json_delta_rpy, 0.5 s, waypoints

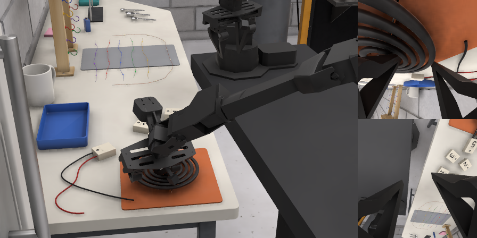R 208 -121 188, 3 -7 -100, 92 39 0, 50. L 459 98 21, 25 -52 -81, 95 29 11, 52. Camera 586 959 639, -20 -85 -49, -97 23 0

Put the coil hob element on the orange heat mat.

{"right": {"rotation": {"roll": 0.1, "pitch": 0.0, "yaw": 0.0}, "grip": 0.76}, "left": {"position": {"x": -9.0, "y": 11.2, "z": 27.0}, "rotation": {"roll": 0.2, "pitch": 0.3, "yaw": -0.3}}}
